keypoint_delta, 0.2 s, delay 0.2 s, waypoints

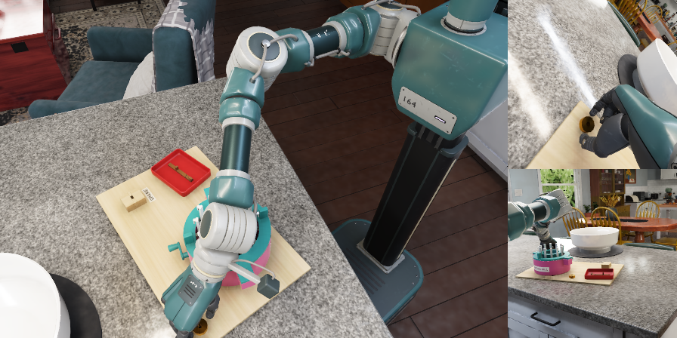R -102 690 236, 0 100 6, -67 5 -74, 20, tips 15 22 124, 15 72 125, 6 44 74, -10 40 66, -21 39 60. Base. Camera 721, 0 75 66, 100 1 0

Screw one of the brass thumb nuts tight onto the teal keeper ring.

R500505500497500495503500502t500502500i500499500m500500500r500500499l500500500 B500500500
